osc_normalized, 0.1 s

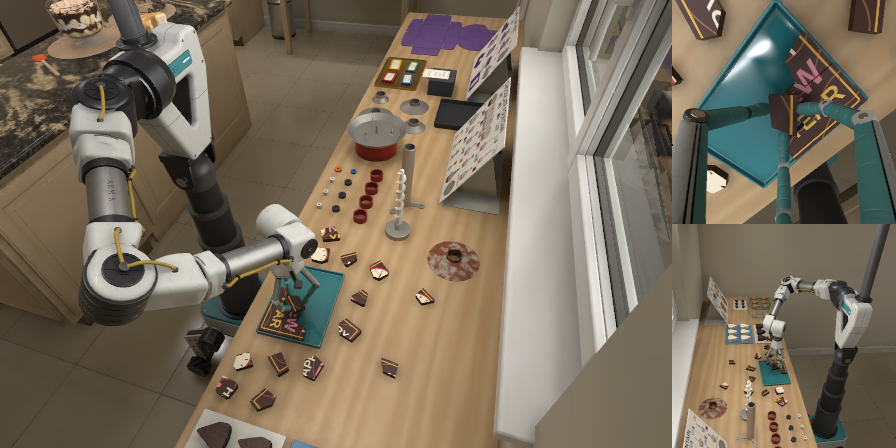R 357 -207 51, 0 0 -100, -97 -23 0, 36, tips 0 -26 199, 21 12 199, -21 12 199. Base. Camera 704 -763 1002, -25 65 -72, 95 31 -5

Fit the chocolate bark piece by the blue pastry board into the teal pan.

[-0.082, 0.112, -0.004, -0.006, -0.005, -0.243, 0.75, 0.000, 0.000, 0.000, 0.000, 0.000, 0.000, 0.000, 0.000, 0.000, 0.000, 0.000, 0.000]
